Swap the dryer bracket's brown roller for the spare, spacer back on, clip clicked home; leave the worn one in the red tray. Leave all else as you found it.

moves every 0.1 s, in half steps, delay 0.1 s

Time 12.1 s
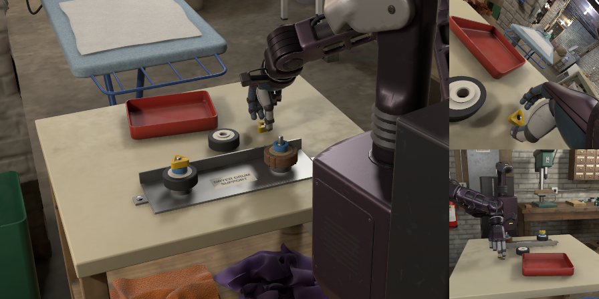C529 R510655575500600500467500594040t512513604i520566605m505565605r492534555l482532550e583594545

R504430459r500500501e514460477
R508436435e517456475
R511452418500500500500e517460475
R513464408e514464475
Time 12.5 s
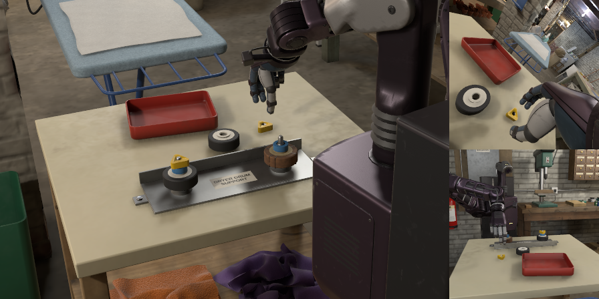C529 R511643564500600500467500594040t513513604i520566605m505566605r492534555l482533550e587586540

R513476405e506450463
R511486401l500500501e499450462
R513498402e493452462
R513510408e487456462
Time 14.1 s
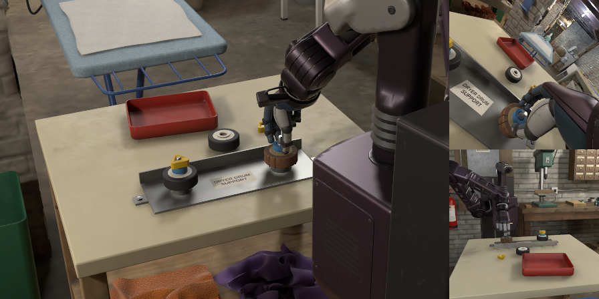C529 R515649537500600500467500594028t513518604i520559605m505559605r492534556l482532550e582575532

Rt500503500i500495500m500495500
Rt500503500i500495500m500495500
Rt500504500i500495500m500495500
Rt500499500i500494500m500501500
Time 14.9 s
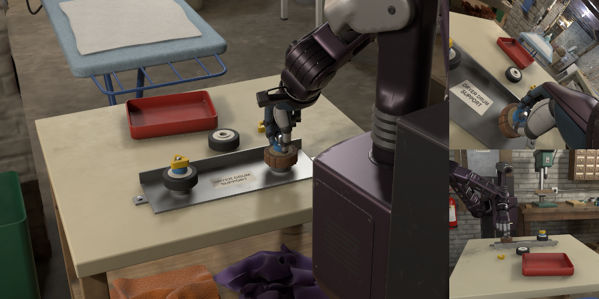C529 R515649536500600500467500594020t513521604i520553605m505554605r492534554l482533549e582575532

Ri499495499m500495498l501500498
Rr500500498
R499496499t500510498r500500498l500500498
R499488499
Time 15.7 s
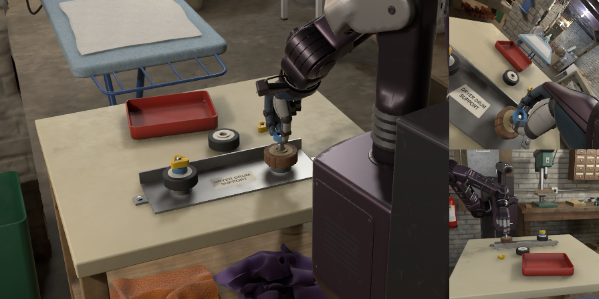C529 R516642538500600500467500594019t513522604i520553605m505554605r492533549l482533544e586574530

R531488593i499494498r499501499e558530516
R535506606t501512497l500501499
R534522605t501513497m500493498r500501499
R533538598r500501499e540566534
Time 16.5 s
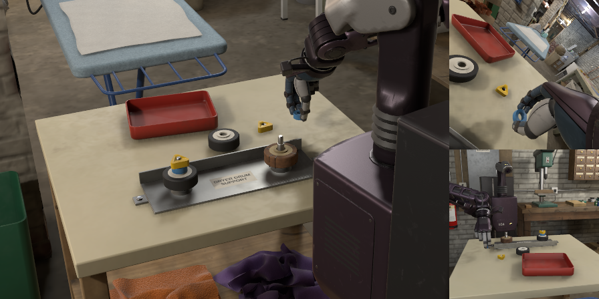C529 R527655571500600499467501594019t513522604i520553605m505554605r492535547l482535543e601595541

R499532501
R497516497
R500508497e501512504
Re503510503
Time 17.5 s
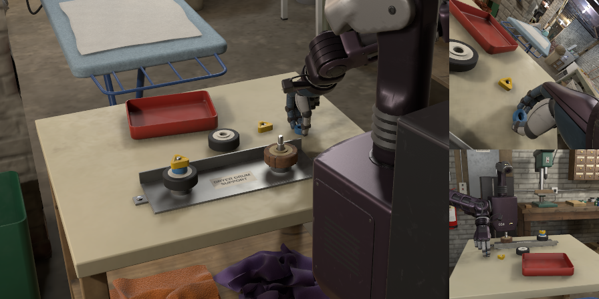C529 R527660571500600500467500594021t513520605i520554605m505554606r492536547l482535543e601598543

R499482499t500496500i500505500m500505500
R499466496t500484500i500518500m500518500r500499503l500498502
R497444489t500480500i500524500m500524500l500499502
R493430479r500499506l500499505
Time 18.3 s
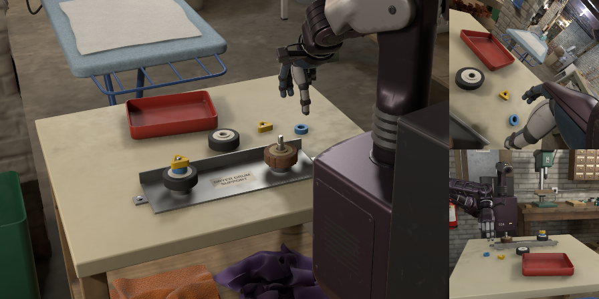C529 R523640560500600500467500594069t513498605i520580605m505580605r492534554l482533549e599586537

R467480408e458434463
R467496408e452442466
R470520414
R475540426r500500501
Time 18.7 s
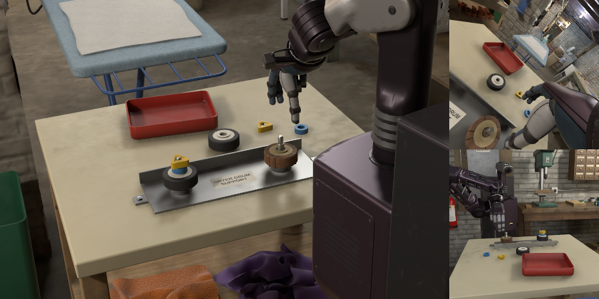C529 R517639542500600501467499594070t513498605i520580605m505580605r492534555l482533550e590575531

R483556455
R493560482
R499542496
hold
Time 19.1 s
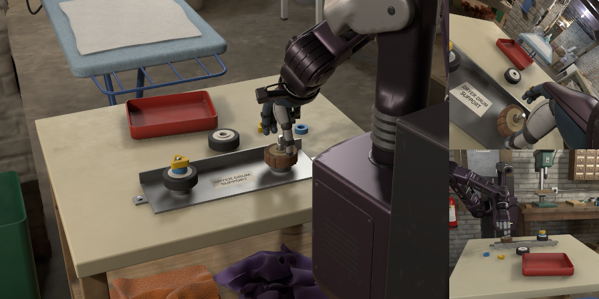C529 R515650537500600500467500594070t513498605i520580605m505580605r492534556l482533550e582577533

hold
hold
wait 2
R499500501
hold
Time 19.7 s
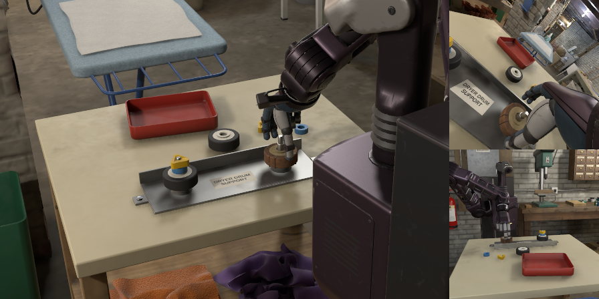C529 R515650537500600500467500594070t513498605i520580605m505580605r492534556l482533550e582577533

hold
hold
R499512499t500505500i500495500m501495500
R499526499
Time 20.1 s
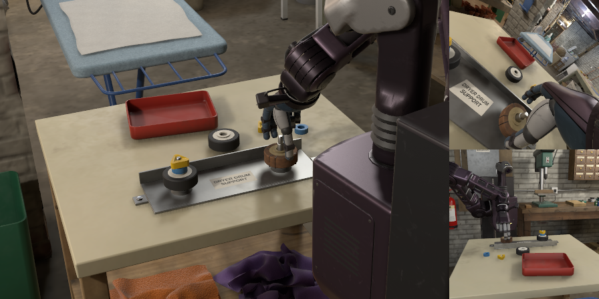C529 R515651537500600500467500594067t513499605i520579605m505579605r492534556l482533550e582577534

R499522499t500505500i500495500m500495500
R500510497t500504500i500495500m500495500
R500500497t499500500i500495500m500495500
Rt500499500i500495500m500495500
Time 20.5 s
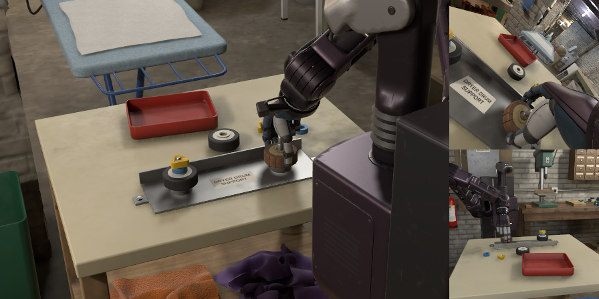C529 R515654537500600500467500594056t513503605i520571605m505572605r492534556l482533550e580579535

Rt500499500i500495500m500495500
Ri500495500m500495500
Ri500499500m500500501
Rt500509501i500498500m500498500r500500499
Rt501516500i499494500m500494499r500500497l500500498
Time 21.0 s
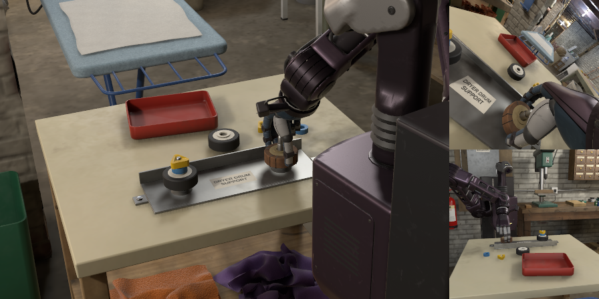C529 R515653537500600500467500594054t513502605i520568605m505569606r492534556l482533550e580579535

Rt501520499i499491499m500491498
Rr500500497l501500498
Ri499490499m500490498l501500498
Rr500500498
R499490499r500500498l500500498
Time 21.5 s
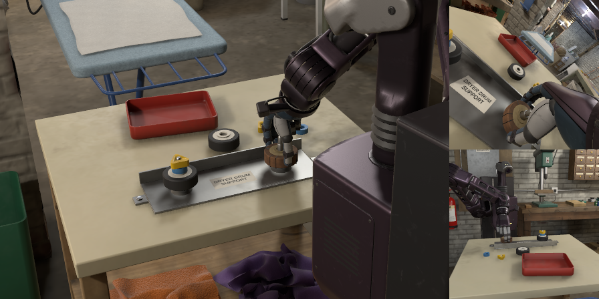C529 R515653537500600500467500594051t513504605i520568605m506569605r492533552l483533546e580579535

R499474499e508484486
R499450499r499500498l500500498
R500426497
R483426514500498500500
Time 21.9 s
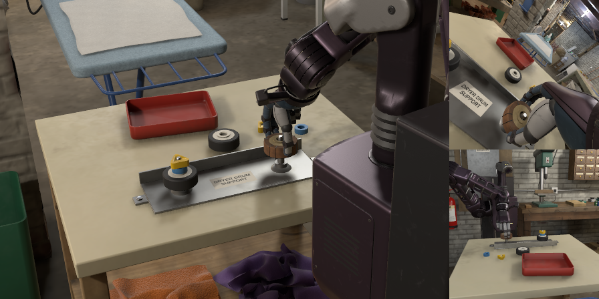C529 R515645537500600500467500594051t513504605i520568605m506568605r492533549l482533544e584575531

R456450547500494500500r500501499l500501499
R431478575500490500500e463514517
R421494588500490500500e449522523
R419500586503490500500e442528524
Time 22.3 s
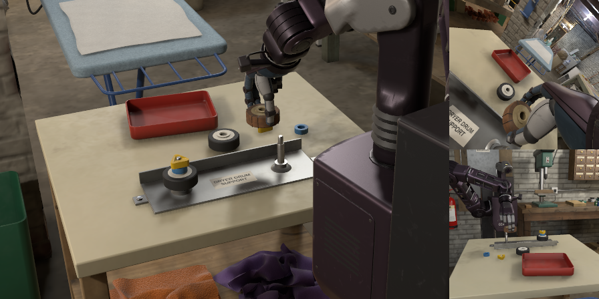C529 R504638549500600499462501593051t513504605i520568605m506568605r492534548l482534544e579576533

R421502585501488501500t500519499r500501499l500501499e441534525
R422504583501488501500e438536523
R422506586501488501500e434542521
R422512583501490501500e428548518
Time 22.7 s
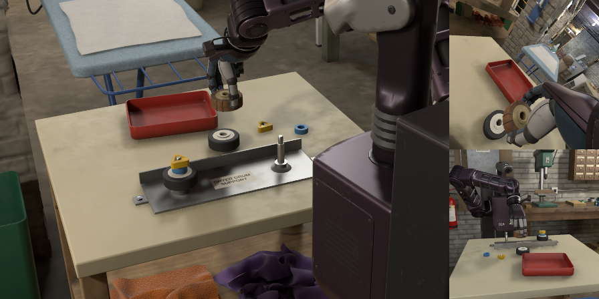C529 R489639567501600499455501589051t512504605i520568605m506569605r492535548l482535543e566583538

R424514585504490501500e422554516
R424520582504488501500r500501499e418562511
R428526578503488503500e414570507
R441534562501490501500
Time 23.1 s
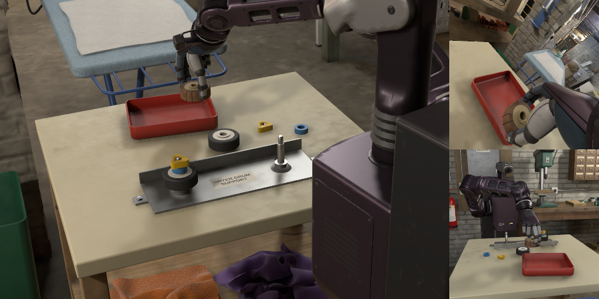C529 R474642584500600499448501586051t512504605i520568605m506568605r492536547l482535543e550596540

R459536541501490501500
R477530523503492500500
hold
R497504500
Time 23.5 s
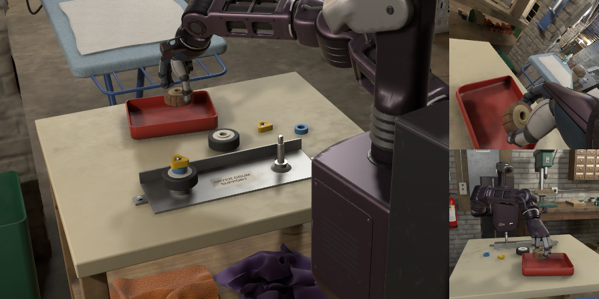C529 R469648590501600500444501583051t512504605i520568605m506568605r492536547l482535543e542604540

R499500496501500501500
hold
hold
hold
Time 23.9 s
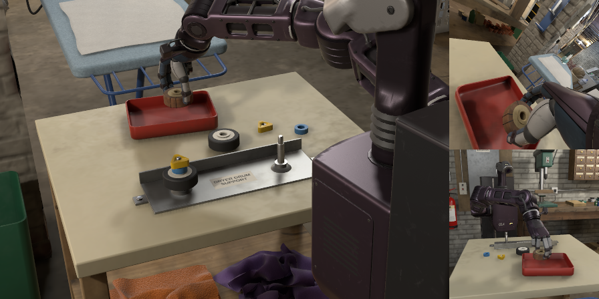C529 R469648590500600500444500583051t512504605i520568605m506568605r492536547l482535543e543604540

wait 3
R499498496
Rt502519499m499491498
hold
R500498497
R500500497
R500510497
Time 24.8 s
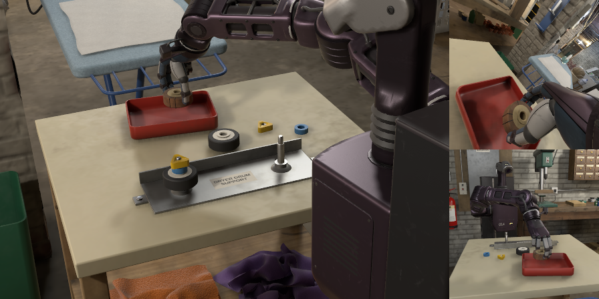C529 R468648590500600500444500583051t513504605i520568605m505568605r492536547l482535543e543604540

R500522497
R501532499
R501534499
R500528497
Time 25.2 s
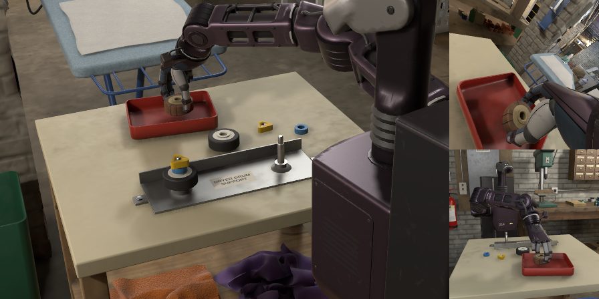C529 R469654590500600500444500583051t513504605i520568605m505568605r492536547l482535543e543606541

R499516499
hold
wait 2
Rt500509500i500495500m500496499
R500496497t500501500i500499500m500499500
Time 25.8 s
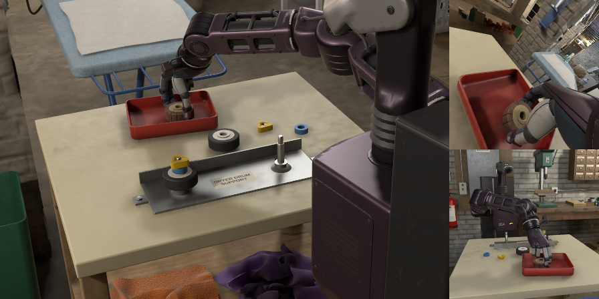C529 R468656590500600500444500583051t513504605i520568605m505568605r492536547l482535543e543607541

Rt500498500i500502500m500502500
R500496497t500496500i500504500m500504500
R500492497t500490500i500515500m500515500r500500501l500500501
R500484497t500488499m500516500r500498505l500499502
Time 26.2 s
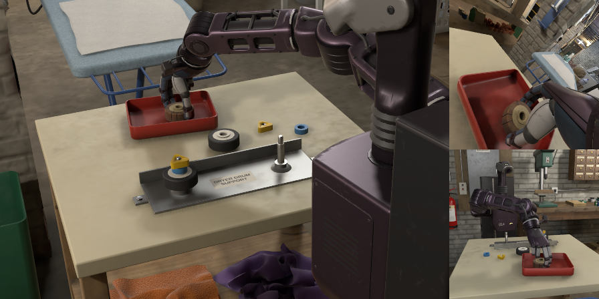C529 R469656590500600500444500583059t513500605i520572606m505572605r492536547l482535543e543607541

R500474497t500495499i500511499m500511499r500499504l500498505
R503464492l500500504
R520464469500506500500r500500502l500500502e528454497
R542468441500514500500l500500501
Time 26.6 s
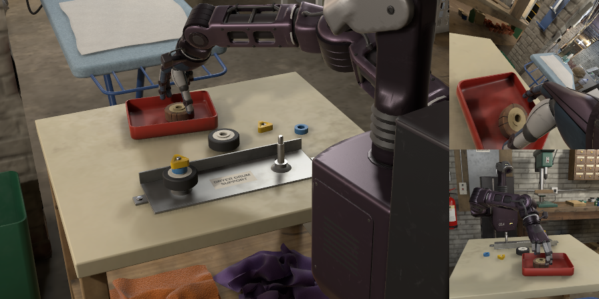C529 R469651589500600500444500583080t513493604i520585605m505586605r492535551l482534547e545603541

R562478418500518500500r500500502l500500501
R569490408499518499500l500500501
R568498407499518499500r500500502l501500501e562440486
R564504414499518499500r500499502l501499502e547448482
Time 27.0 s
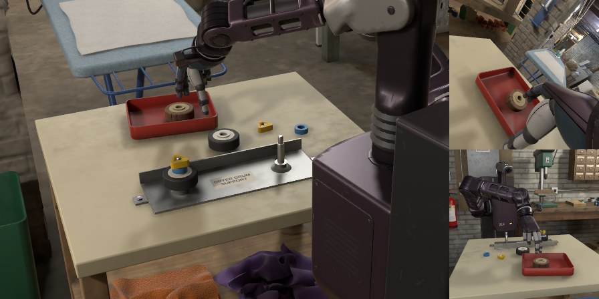C529 R481647573499600500454499589080t513493604i520586605m505586605r492535553l481533548e559589540

R551508429500520497500r500500502l500500501
R537512449500518497500r500500501l500500501
R520510472499512499500
hold
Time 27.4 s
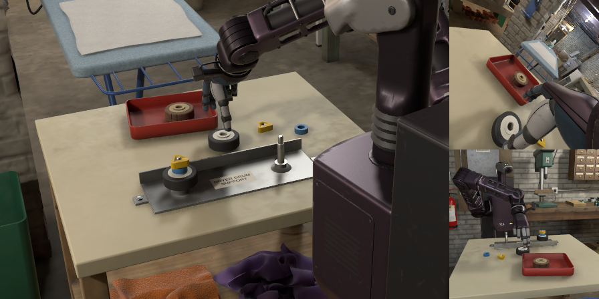C529 R490649561500600501466499594080t513493604i520586605m505586605r492534555l482533550e564583537

hold
hold
hold
R499522496t500508500i500494500m501494500
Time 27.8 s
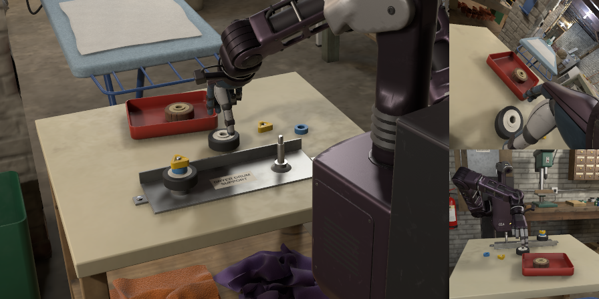C529 R491649561500600500467500594080t513493604i520586605m505586605r492534555l482533550e564583537

R499542496
R497546497t500507501i500495500m500494501
R499534499t500507500i500495500m500494500
Ri500495500m500495500
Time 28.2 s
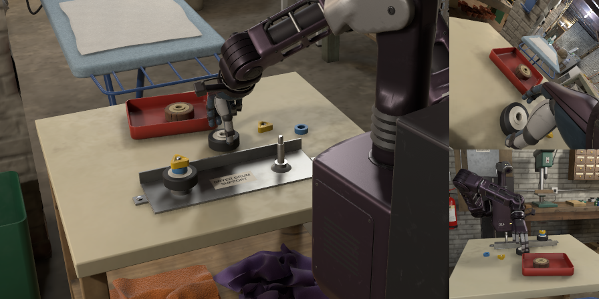C529 R491656560500600500466500594065t513501604i520579605m505579605r492534555l482533550e562587539

R500506497t500504500i500495500m500495500
Rt500505500i500495500m500495500
Rt500505500i500495500m500495500
Rt500501500i500499500m500499500
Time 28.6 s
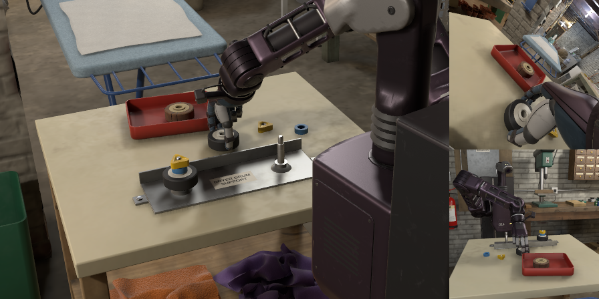C529 R491658560500600500466500594054t513506604i520573605m505574605r492534555l482533550e562587539

Rt500507500i500497500m500497500
Rt500515499i499494500m500494499r500500497l500500498
Rt501520498i499491500m500491499l501500498
hold
Rt501519498i499489500m500490499r500500498l501500498
Rr500500498
Rr500500498l500500498
hold
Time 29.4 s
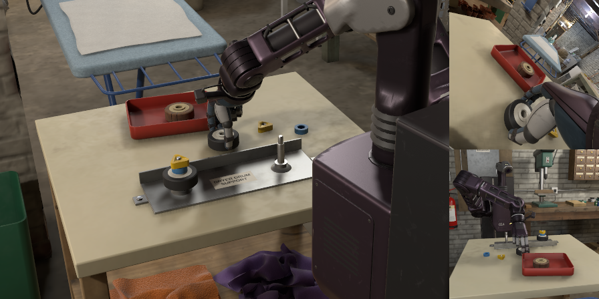C529 R491658560500600500466500594052t513508605i520572606m505572605r492534551l483533546e562587539

R500490497i499490499r499500498l500500498
R500476497
R504454493e511476486
R511436486r500501498l500501499e521464482
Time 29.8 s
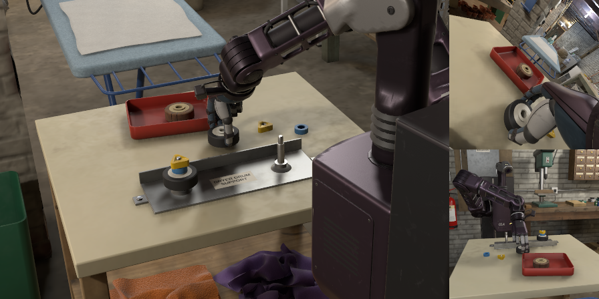C529 R491653560500600500467500594051t513508605i520572605m505572605r491534549l482533544e563585538

R527430470e537458477
R544436453
R558450442499500499500
R565464435
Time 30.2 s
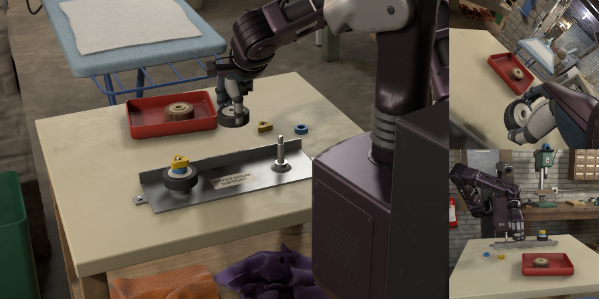C529 R499641553499600500467500594051t513508605i520572605m505572605r492535548l482534544e573577534

R568478432t502520497r500501499l500501499
R566490431e555476476
R557498441
R542506455500502497500
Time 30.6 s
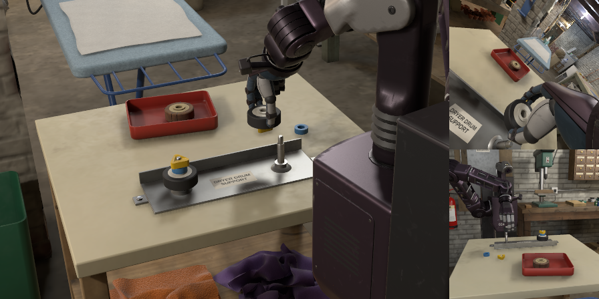C529 R512638540499600500466500594051t513508604i520572605m505572605r492536547l482535543e584573529

R527510473
R511506486
hold
hold
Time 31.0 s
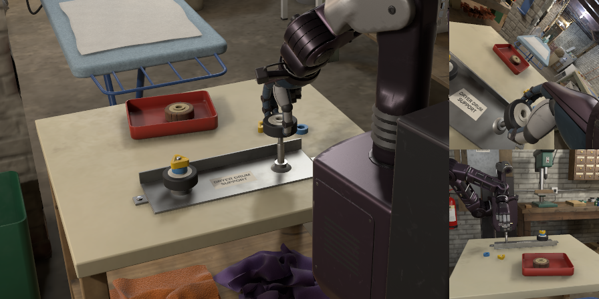C529 R516639537500600500467500595051t513508604i520572605m505572605r492536547l482535543e586572529

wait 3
R499500499
hold
hold
R499502496
R500506494
R500512494
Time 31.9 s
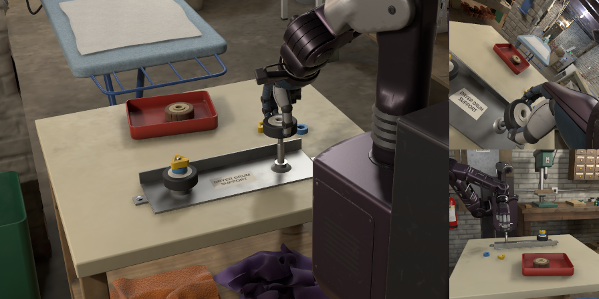C529 R515640536501600500467500595051t513508604i520572605m505572605r492536547l482535543e585572529

R500518497
R499524499
R499530499
R499534499
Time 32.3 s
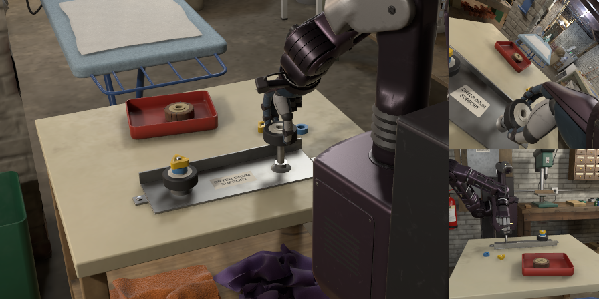C529 R516645536501600500467500594051t513508604i520572605m505572605r492536547l482535543e583574531

R499534499
R499532499t500519497r500501500e486508508
R500528497
R500522497
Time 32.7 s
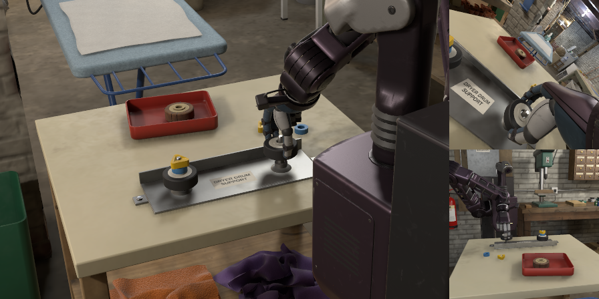C529 R516651536501600500467500595051t513508604i520572605m505572605r492536547l482535543e580576533

R499516499
hold
R499502499
hold
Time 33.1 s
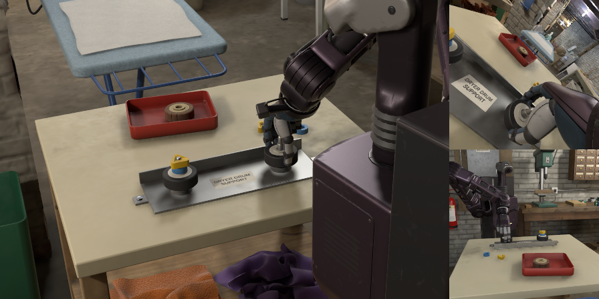C529 R516654536501600500467500594051t513508604i520572605m505572605r492536547l482535543e579577533

hold
Rt500510499i499495500m500495499
R499498499t500501500i500500501m500499500
Rt500498500i500502500m500502500
R499496499t500496500i500504500m500504500
R499486499t500492500i500508499m500508500r500500501l500500501
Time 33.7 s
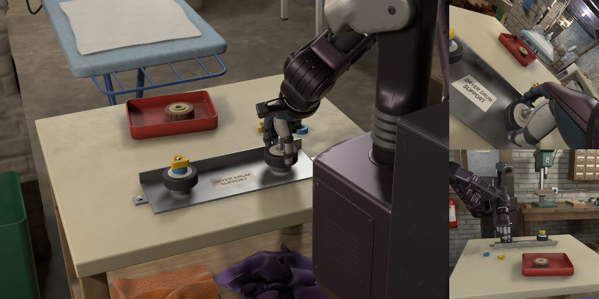C529 R516653536501600500467500594057t513505604i520574606m505575605r492536547l482535543e579577533

R499470499i500505500m500506500r500497503l501498503
R500448497t500496500i500502500m500501500r500499504l500499503
R500434503t500499500r500498504l501498503
R510444533t500501500r500499505l500499504e547494487
